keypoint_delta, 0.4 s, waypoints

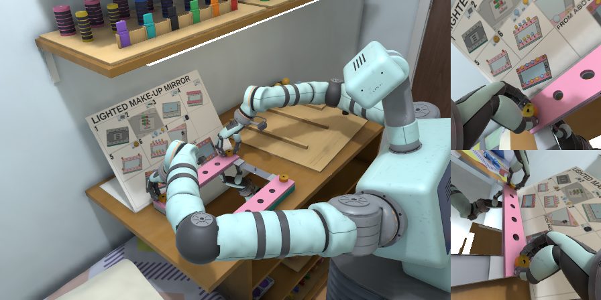R -20 706 1032, 1 100 0, -99 1 -13, 21, tips 11 23 104, 18 56 105, 4 57 105. L -208 707 820, 0 100 -1, 86 0 -51, 21, tips 13 -23 104, 17 -57 105, 3 -55 105. Base. Camera 754, -3 56 83, 100 5 0

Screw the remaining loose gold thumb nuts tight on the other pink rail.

R500501501478500478519499521t504514496i499490497m500494498 L499500500472500497529500505t500487496i500510497m500503499 B500500500
